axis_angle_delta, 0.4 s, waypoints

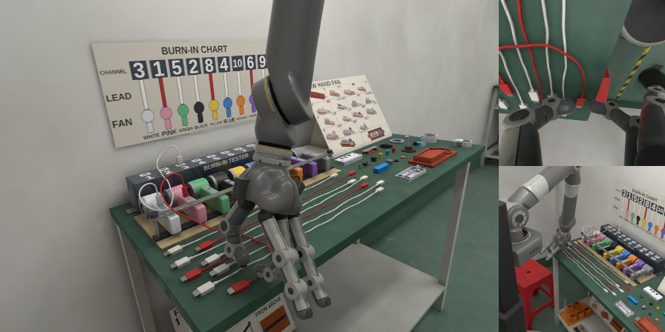R 520 83 26, 12 32 -94, -94 35 0, 19, tips 0 -23 158, 30 116 164, 0 20 160, -30 125 157. Base. Camera 325 423 341, 45 -83 -33, -89 -45 -7

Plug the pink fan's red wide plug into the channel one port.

position: 0.1 0.6 -1.8; rotation: -0.02 0.00 -1.00 2.8; gripper: 2.0; thumb: 0.0 0.0 0.0; index: 0.0 0.5 -0.5; middle: 0.0 0.0 0.0; ring: 0.0 0.0 0.0
base: 0.0 0.0 0.0
